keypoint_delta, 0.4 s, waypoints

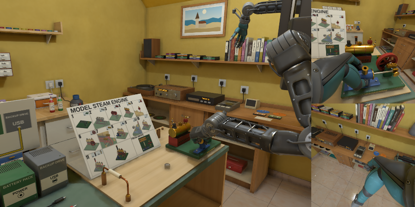R 535 -56 1549, -49 87 -2, 59 34 73, 96, tips 15 -12 123, 21 106 124, 4 106 125, -13 107 122. L 230 430 985, 33 82 48, 82 1 -58, 11, tips 16 -33 123, 23 -59 124, 6 -59 124, -10 -43 56. Base. Camera 503, 0 24 97, 100 -1 0

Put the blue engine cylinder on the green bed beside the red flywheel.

R500500500 L500506500491499507510499493t504475490i497515494m500509496r500500500 B500500500
